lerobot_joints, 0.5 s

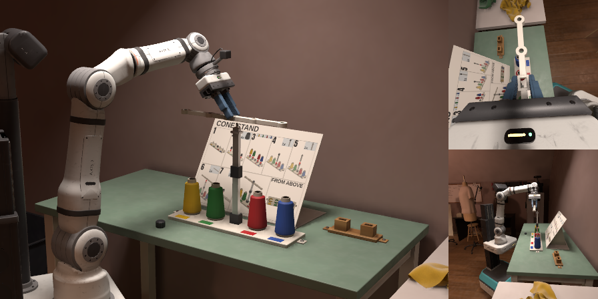R joints -23 3 80 -36 91 80, 515 53 347, 31 -51 -80, -86 -52 -1, 24. Torso joints 297. Base. Camera -238 -1540 655, 41 89 -23, 91 -42 1
{"j1.pos": -23.4, "j2.pos": 2.8, "j3.pos": 80.4, "j4.pos": -36.3, "j5.pos": 90.6, "j6.pos": 80.0, "grip.pos": 21, "t1.pos": 296.7, "forward.pos": 0.0, "left.pos": 0.0, "turn_left.pos": 0.0}

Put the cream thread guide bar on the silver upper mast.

{"j1.pos": -24.1, "j2.pos": 6.7, "j3.pos": 76.6, "j4.pos": -37.1, "j5.pos": 91.1, "j6.pos": 79.7, "grip.pos": 1, "t1.pos": 296.7, "forward.pos": 0.1, "left.pos": 0.0, "turn_left.pos": 0.0}
